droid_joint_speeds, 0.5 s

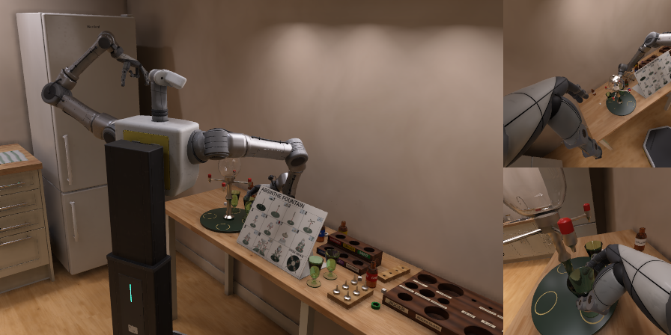R joints 68 50 -117 71 10 47 105, 584 -159 921, -54 45 -71, 64 77 0, 47, tips 13 18 134, 26 81 136, 7 80 135, -11 46 60. L joints 14 106 51 115 138 -95 27, 344 353 1523, -9 -15 -98, -85 53 0, 99, tips 9 6 133, 26 -109 135, 7 -109 135, -11 -44 72. Torso joints 851. Base. Camera -1350 -1042 1782, 87 39 -30, 42 -91 3

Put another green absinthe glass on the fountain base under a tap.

[-0.04, -0.04, 0.00, -0.06, 0.00, -0.02, -0.03, 0.69, 0.000, 0.000, 0.000, 0.000, 0.000, 0.000, 0.000, 0.000, 0.000, 0.000, 0.000, 0.000, 0.00, 0.00, 0.00, 0.00, 0.00, 0.00, 0.00, 0.04, 0.000, 0.000, 0.000, 0.000, 0.000, 0.000, 0.000, 0.000, 0.000, 0.000, 0.000, 0.000, 0.000, 0.000, 0.000, 0.000]
